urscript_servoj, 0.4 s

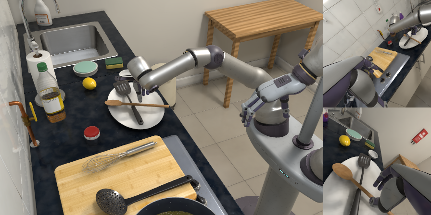R joints -4 48 54 -51 101 123, 576 -410 994, -1 0 -100, -43 -90 0, 28, tips 17 29 136, 24 74 138, 6 74 138, -14 75 134. L joints -46 -1 96 -29 66 26, 381 118 1219, 0 0 -100, -93 37 0, 106, tips 17 12 136, 28 -115 137, 5 -116 138, -18 -116 134. Camera 943 616 1810, -32 -71 -63, -91 42 -1
servoj([-0.0662, 0.8365, 0.9473, -0.8903, 1.7656, 2.1429]) # right
rq_move(187) # right
set_thumb([0.017, 0.029, 0.136]) # right
set_index([0.024, 0.074, 0.138]) # right
set_middle([0.006, 0.074, 0.138]) # right
set_ring([-0.014, 0.075, 0.134]) # right
servoj([-0.8044, -0.0197, 1.6713, -0.5144, 1.1506, 0.4555]) # left
rq_move(0) # left
set_thumb([0.017, 0.012, 0.136]) # left
set_index([0.028, -0.115, 0.137]) # left
set_middle([0.005, -0.116, 0.138]) # left
set_ring([-0.018, -0.116, 0.134]) # left

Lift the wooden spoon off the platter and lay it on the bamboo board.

servoj([-0.0381, 0.8402, 0.9574, -0.8913, 1.7463, 2.1414]) # right
rq_move(186) # right
set_middle([0.005, 0.074, 0.138]) # right
set_ring([-0.014, 0.074, 0.134]) # right
servoj([-0.8054, -0.0194, 1.6712, -0.5155, 1.1517, 0.4563]) # left
